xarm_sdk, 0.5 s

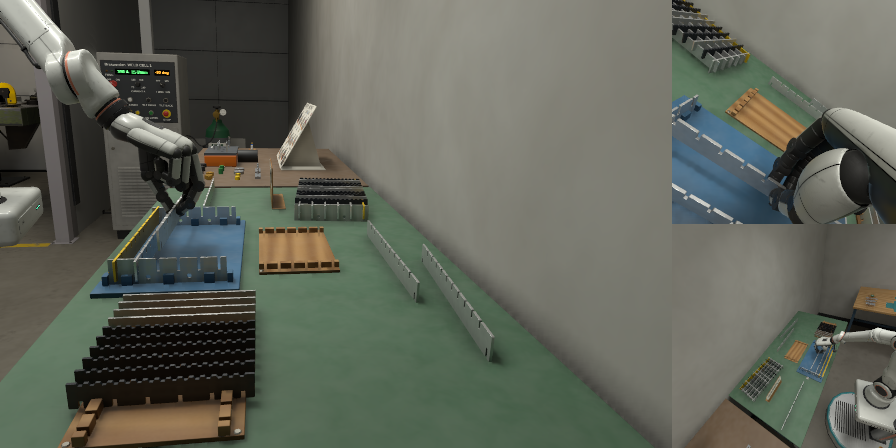R 508 -275 106, 9 -1 -100, 97 -20 9, 0, tips 21 56 176, 34 76 178, 8 76 177, -14 61 80, -31 59 72. Base. Camera 476 -1306 344, 33 91 -26, 94 -34 2
arm.set_servo_cartesian([508.4, -275.0, 106.0, 174.7, -0.6, 78.3])
arm.set_gripper_position(0)
arm.move_thumb(21.0, 55.5, 175.7)
arm.move_index(33.5, 75.5, 177.7)
arm.move_middle(8.1, 75.8, 176.9)
arm.move_ring(-14.3, 61.4, 79.6)
arm.move_little(-31.1, 59.1, 72.1)
base.move(0.0, 0.0, 0.0)

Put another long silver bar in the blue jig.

arm.set_servo_cartesian([506.7, -274.7, 103.6, 175.2, -0.8, 78.5])
arm.move_thumb(22.4, 70.6, 170.7)
arm.move_index(31.6, 68.7, 174.9)
arm.move_middle(7.7, 68.1, 173.1)
arm.move_ring(-14.5, 61.8, 79.2)
arm.move_little(-30.3, 58.6, 72.6)
base.move(-0.1, -0.1, 0.0)
